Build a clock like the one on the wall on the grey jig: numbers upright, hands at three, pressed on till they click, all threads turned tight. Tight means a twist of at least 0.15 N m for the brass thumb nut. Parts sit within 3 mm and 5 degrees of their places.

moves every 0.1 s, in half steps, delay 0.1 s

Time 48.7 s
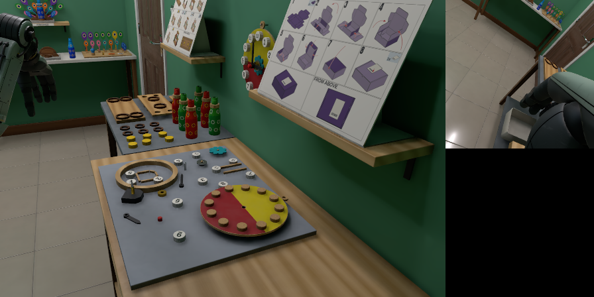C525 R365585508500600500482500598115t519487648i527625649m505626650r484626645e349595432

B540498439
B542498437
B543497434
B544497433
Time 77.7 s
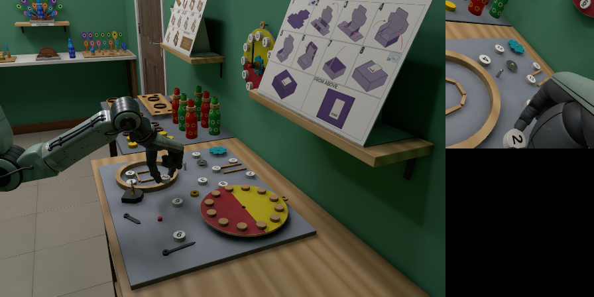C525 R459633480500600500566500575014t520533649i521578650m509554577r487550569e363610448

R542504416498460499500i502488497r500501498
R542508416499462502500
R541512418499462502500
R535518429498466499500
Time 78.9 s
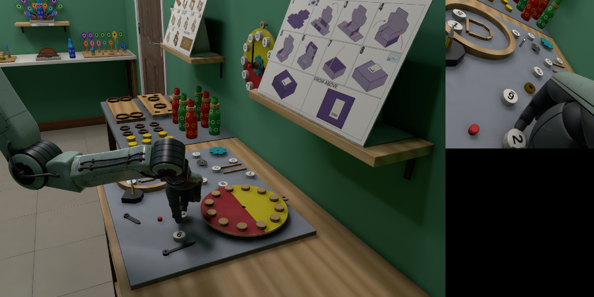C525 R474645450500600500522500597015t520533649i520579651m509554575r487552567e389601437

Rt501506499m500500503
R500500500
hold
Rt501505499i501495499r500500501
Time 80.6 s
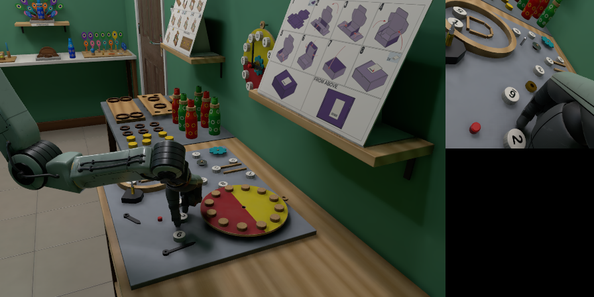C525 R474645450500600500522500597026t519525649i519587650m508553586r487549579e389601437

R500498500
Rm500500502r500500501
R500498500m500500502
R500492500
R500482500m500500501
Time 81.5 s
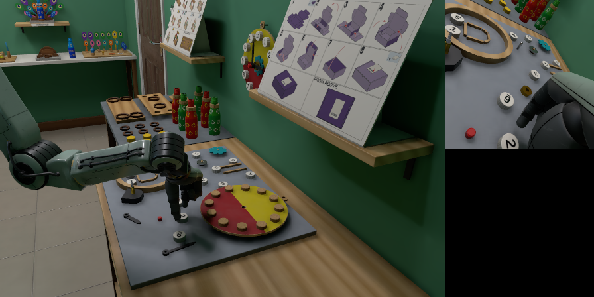C525 R473638450500600500525500597026t519525649i519587650m508553589r487549580e388602437

R458466541500550500500
R452466546500558500500
R450470548500560500500
R452474546502558501500
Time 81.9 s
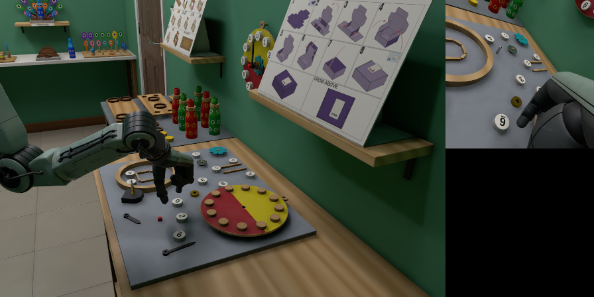C525 R465631458500600500555500583026t519525649i519587650m508553589r487549580e375607442

R452476546502558501500
R452476549500558500500
R453476547500558500500
R454478546500558500500
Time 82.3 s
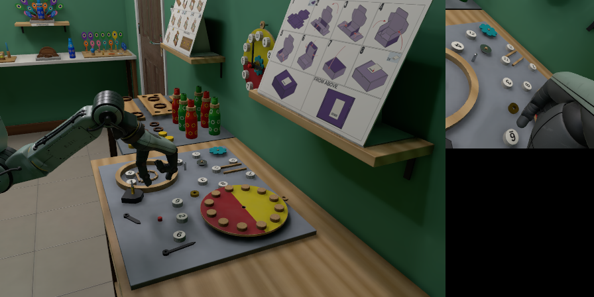C525 R455625468500600500586500551026t519525649i519587650m508553589r487549580e357610446

R457486543500554500500
R459494539500550500500
R461502538502550501500
R459512539502550501500
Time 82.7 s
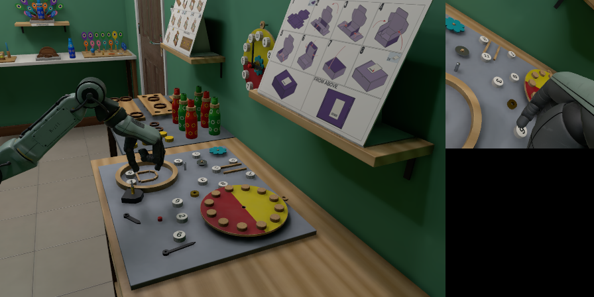C525 R444622479500600500600500507026t519525649i519587650m508553589r487549580e346611446

R461520541500550500500
R460528542500550500500
R458534541502552501500
R459536539502552501500
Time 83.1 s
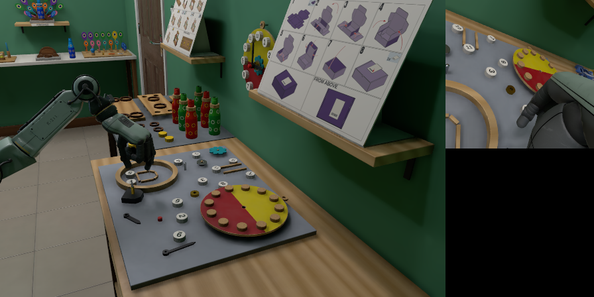C525 R436626487501600500596499473026t519525649i519587650m508553589r487549580e346611445

R463536537500548503500
R472532529500536503500
R482524519500522503500
R491514508500510503500
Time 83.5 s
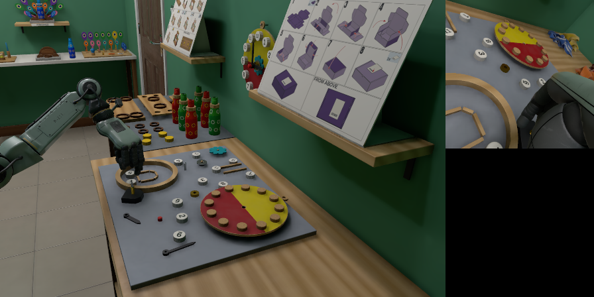C525 R428634495501600500580499440026t519525649i519587650m508553589r487549580e350611449

hold
R500500500500500500500
hold
hold
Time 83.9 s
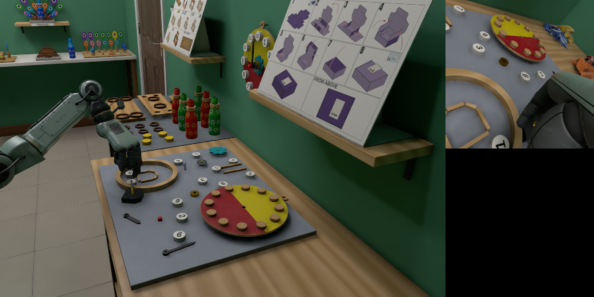C525 R427635496500600500579500438026t519525649i519587650m508553589r487549580e350611450

R503508502
R505520506
R505532506
R502540504t500502500i500499500
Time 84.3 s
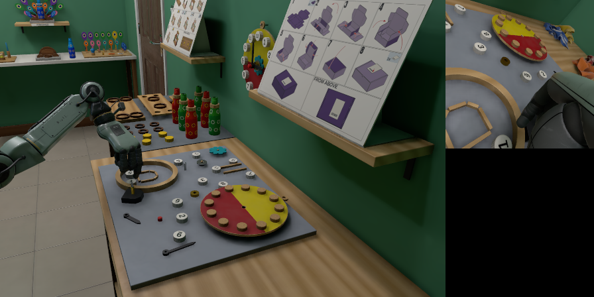C525 R428638496500600500579500438026t519525649i519587650m508553589r487549580e350611449

R499536502t500506500i500496500
R498524499i500495500
R500512500t500506500
R500506500t500505500i501495500
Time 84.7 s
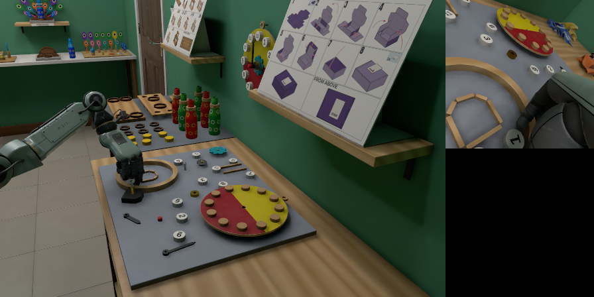C525 R428645497500600500579500438020t520529649i520584650m508553589r487549580e349611448

Rt500505500i501495500
Rt500505500
Rt500503499i500498499
Rt501507498i501493498m500500497r500500497
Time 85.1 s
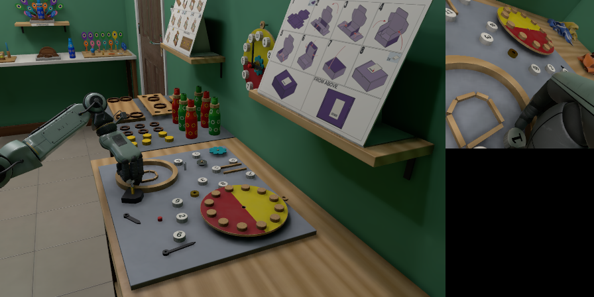C525 R428645497500600500579500438014t520534649i521581650m508553589r487549580e349611448

R500498500t501511496i501488497m500500496r500500496
R500490500t501512496
R500480500t501512497i501488497m500500496r500500496
R500466500m500500496
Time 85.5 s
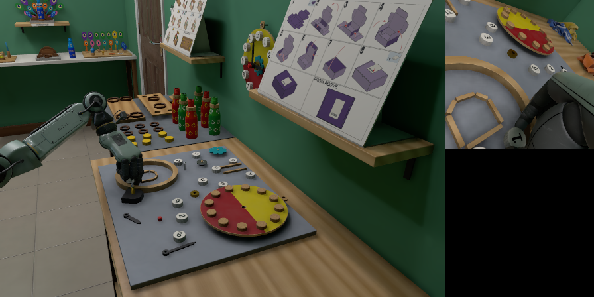C525 R428644497500600500579500438013t520535648i520580650m508553586r487549576e349611448

R501452498m500500496r500500497
R506444482m500500496r500501497
R511442463
R517438445m500500496r500501497
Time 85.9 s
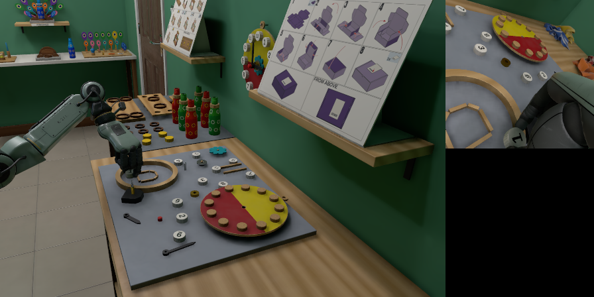C525 R429633494500600500579500438013t520535648i520580650m508553581r487549572e351611450

R521438433
R526456421m500501497r500501497
R527480412500502500500
R528498405498504499500
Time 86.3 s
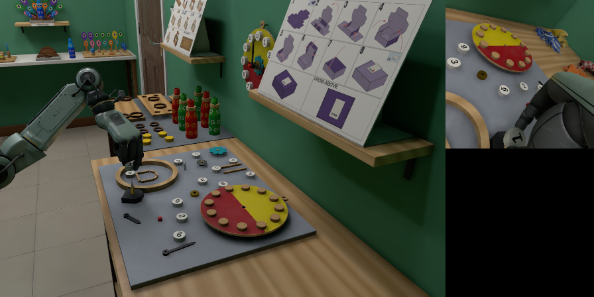C525 R434622478500600501579501438013t520535648i520580650m508553577r487550569e350611448

R529508404497508500500m500500499r500501499
R529514406498510499500
R529518406498512499500
R528522405498514499500
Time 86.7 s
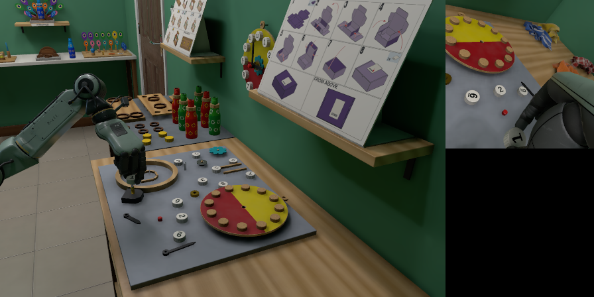C525 R439623460499600501576501435013t520535648i520580650m508554576r487551568e347611446

R528522405498518499500
R529522406497522498500
R531524408497526498500
R529526406497532500500
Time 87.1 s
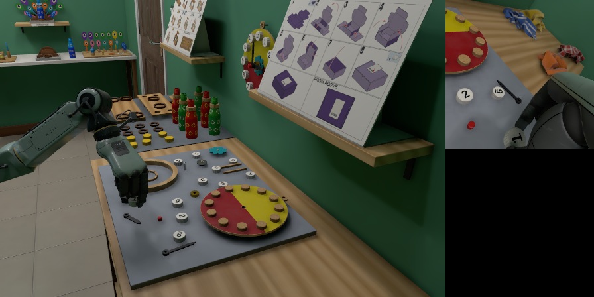C525 R446628437500600501565501424013t520535648i520580650m508554576r487551568e349611446

R529526406497538500500
R530528409498544499500
R530528409498548499500
R527528417497548500500
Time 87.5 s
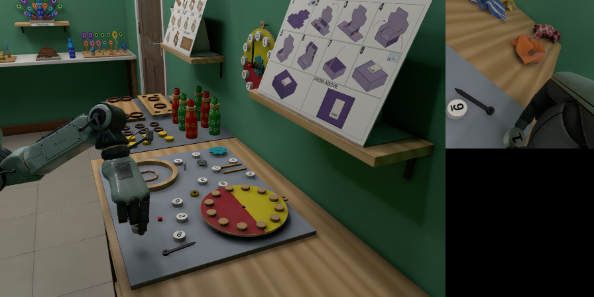C525 R451633419500600501544501410013t520535648i520580650m508554576r487551568e356610446

R524528427497546500500
R518524448498536499500
R510520467498524499500
R504522485497512500500
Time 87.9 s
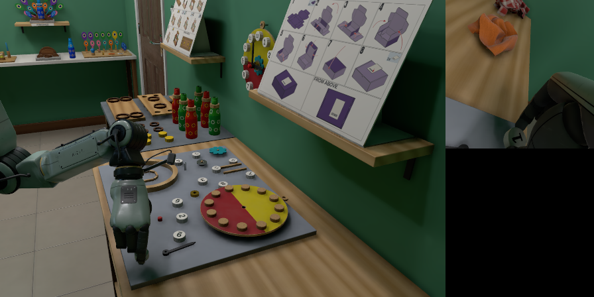C525 R456639403500600501513501401013t520535648i520580650m508554576r487551568e368609443

R502524497
R502524501498502499500
R500520500
R499512502
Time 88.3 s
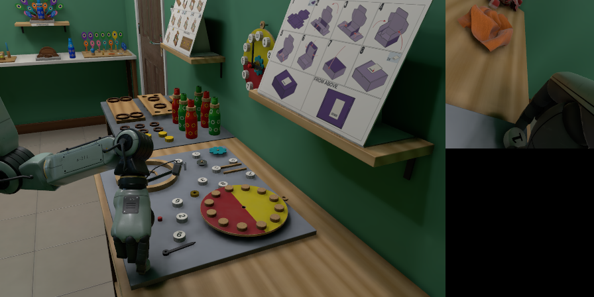C525 R457644401500600500507500400013t520535648i520580650m508554576r487551568e369609443

R499504502
R500500500
hold
Rt501510498i501491498
Rt500504499i500496499
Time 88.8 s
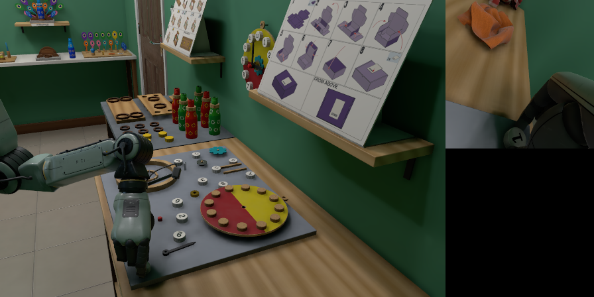C525 R457645401500600500507500400013t520535648i520580650m508554576r487551568e368609443

Rt500499500i500501500
hold
Rt500499500i500501500
Rt500499500
Rt500497500i499502500
Rt500493500i499506500m500499503r500499503
Rm500499507r500499506
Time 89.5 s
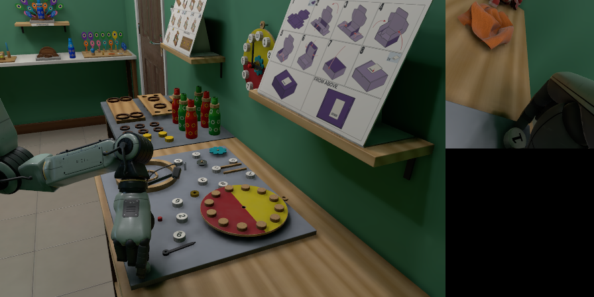C525 R457645401500600500507500400017t519532649i520582650m508554576r487551568e368609443

Ri500503500r500499506
Rm500500507r500499507
Ri500499500m500500507r500499506
R500498500m500500506r500498505
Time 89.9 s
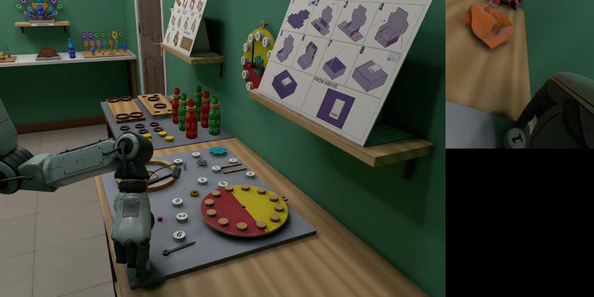C525 R457645401500600500507500400025t519526649i520587650m508552583r487550574e368609443

R500492500m500500503r500499503
R500484500m500500502
R500472500
R498462503500498500500
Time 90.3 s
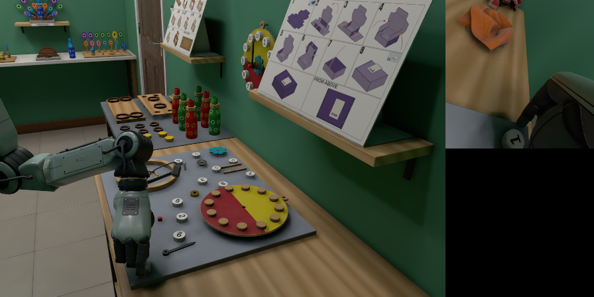C525 R457643401500600500507500400025t519526649i519587650m508552589r487548579e369609443

R492466524500480500500
R485476552500462500500
R478484571500448500500
R476488580500440500500
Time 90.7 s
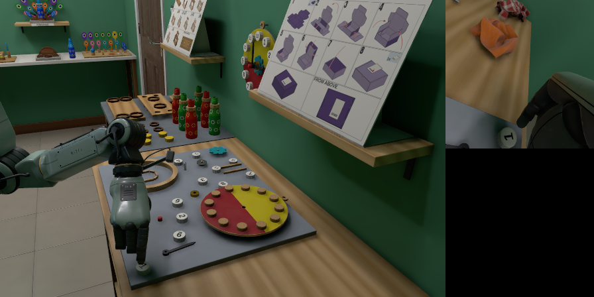C525 R455636409500600500526500403025t519526649i519587650m508552589r487548580e361610445

R475490584502438501500
R475492584502438501500
R475496584502438501500
R475496584503438500500
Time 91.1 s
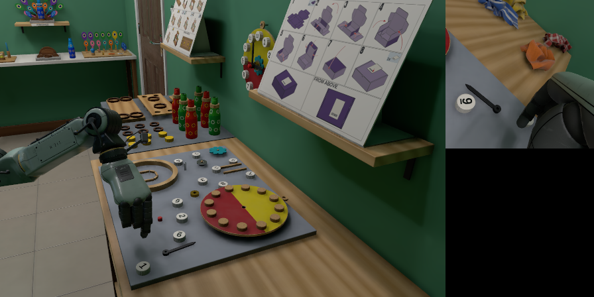C525 R450634427500600499567500426025t519526649i519587650m508552589r487548580e346611446

R473496583503438500500
R473496583503436500500
R475498584503436500500
R475498584503438500500
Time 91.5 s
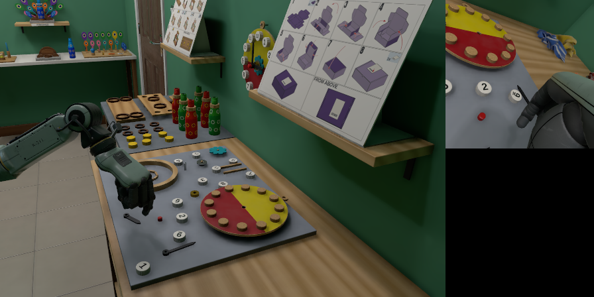C525 R445633443500600499591500459025t519526649i519587650m508552589r487548580e337610445

R477498586502438501500
R477498586502438501500
R475500584503436500500
R475502584504436501500
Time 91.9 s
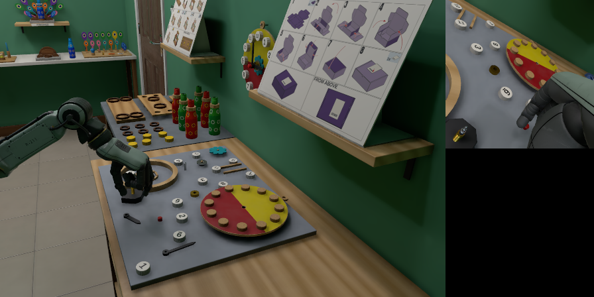C525 R439632464500600499599500511025t519526649i519587650m508552589r487548580e332610443

R475502584503438502500
R475500584502438501500
R475502584503436500500
R477502586504436501500
